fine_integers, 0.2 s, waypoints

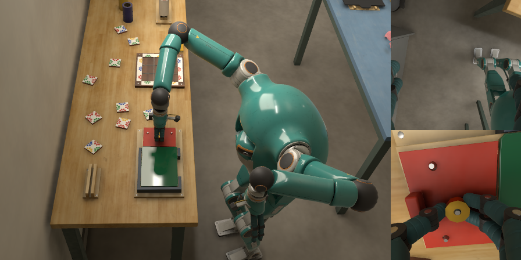R 446 -183 55, 0 0 -100, 32 95 0, 17, tips 0 -17 144, 12 16 146, -12 17 146. L 298 378 240, 0 0 -100, 0 -100 0, 126, tips 0 75 145, 12 -74 147, -12 -74 147. Base. Camera 768 955 1518, -25 -59 -77, -95 31 7
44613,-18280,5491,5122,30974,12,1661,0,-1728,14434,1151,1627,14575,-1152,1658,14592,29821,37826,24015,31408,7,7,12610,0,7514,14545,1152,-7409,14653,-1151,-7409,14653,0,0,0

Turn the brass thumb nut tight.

44662,-18333,5503,12542,28774,-14,200,0,731,13171,1151,-394,13689,-1151,-405,13712,29832,37802,24022,31411,6,11,12610,0,7514,14545,1152,-7409,14653,-1151,-7409,14653,9,-20,-1
